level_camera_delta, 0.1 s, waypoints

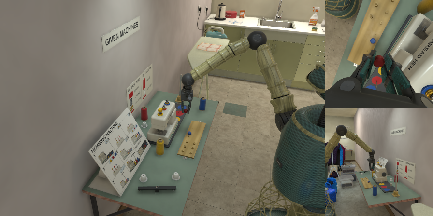R 181 987 1543, 0 100 0, -99 0 12, 25. Base. Camera 1933, 1 54 84, 100 -2 0

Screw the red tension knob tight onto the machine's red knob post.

R460460490500444501475
